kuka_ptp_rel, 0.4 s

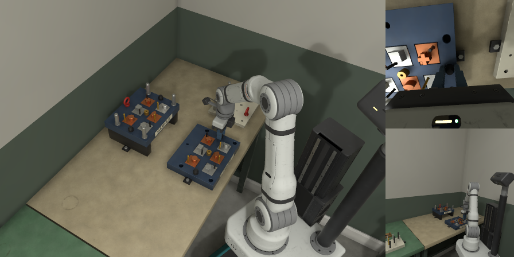R joints 107 14 121 0 45 -40, -67 -406 52, 0 0 -100, -93 -38 0, 21. Torso joints 421. Base. Camera 651 253 1142, -44 -51 -74, -79 61 4

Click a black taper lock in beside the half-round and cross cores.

PTP_REL {A1 -0.02, A2 0.02, A3 0.03, A4 -0.03, A5 -0.12, A6 0.04}
GRIP(31.6)
